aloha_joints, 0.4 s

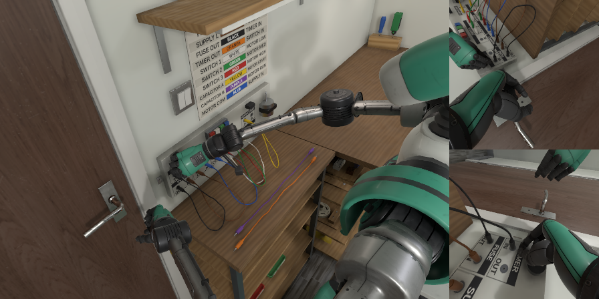R joints 82 -3 -88 56 50 -23 -37, 654 214 195, 84 9 -54, -9 100 3, 0, tips 17 44 123, 17 54 125, 6 44 69, -10 41 62, -22 40 56. L joints 27 90 -34 109 74 -27 -71, 542 428 185, 73 45 -52, -32 89 32, 8, tips 15 -30 125, 16 -63 126, 6 -43 74, -10 -40 66, -22 -39 60. Torso joints 283. Base. Camera 26 596 831, 56 -54 -63, -74 -66 -9
[0.477, 1.571, -0.600, 1.907, 1.297, -0.466, -1.248, 0.08, 0.015, -0.030, 0.125, 0.016, -0.063, 0.126, 0.006, -0.043, 0.074, -0.010, -0.040, 0.066, -0.022, -0.039, 0.060, 1.437, -0.061, -1.528, 0.970, 0.868, -0.402, -0.638, 0.00, 0.017, 0.044, 0.123, 0.017, 0.054, 0.125, 0.006, 0.044, 0.069, -0.010, 0.041, 0.062, -0.022, 0.040, 0.056, 0.283, 0.000, 0.000, 0.000]

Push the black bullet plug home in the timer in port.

[0.476, 1.571, -0.601, 1.907, 1.297, -0.465, -1.247, 0.07, 0.015, -0.030, 0.125, 0.015, -0.063, 0.126, 0.006, -0.043, 0.074, -0.010, -0.041, 0.066, -0.021, -0.039, 0.060, 1.405, -0.048, -1.494, 1.011, 0.764, -0.420, -0.552, 0.00, 0.017, 0.048, 0.121, 0.018, 0.047, 0.122, 0.006, 0.044, 0.069, -0.010, 0.041, 0.062, -0.021, 0.040, 0.056, 0.283, 0.000, 0.000, 0.000]
